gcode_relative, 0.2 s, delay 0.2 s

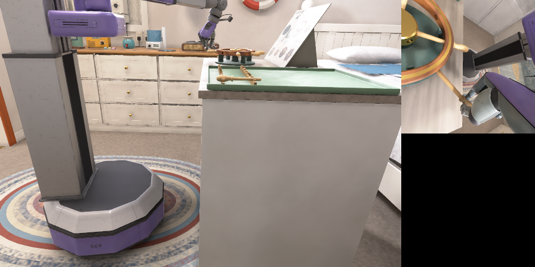R 577 263 921, 14 43 -89, -76 -54 -37, 0, tips 15 38 122, 16 62 122, 7 33 70, -8 28 65, -17 31 58. Base. Camera 340 -1189 1020, 13 91 -39, 99 -13 2

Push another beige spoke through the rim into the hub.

G4 P0
